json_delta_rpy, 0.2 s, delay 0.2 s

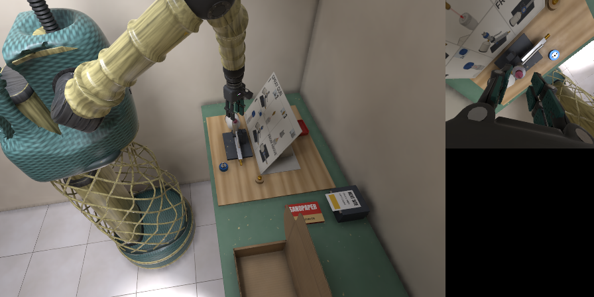R 602 -110 238, -1 -1 -100, -94 -35 1, 40. Base. Camera 319 -926 1014, 16 63 -76, 95 -32 -6

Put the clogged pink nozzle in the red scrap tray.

{"arm": {"position": {"x": 1.8, "y": 0.9, "z": -11.1}, "rotation": {"roll": 0.1, "pitch": -0.5, "yaw": 0.0}, "grip": 0.25}}
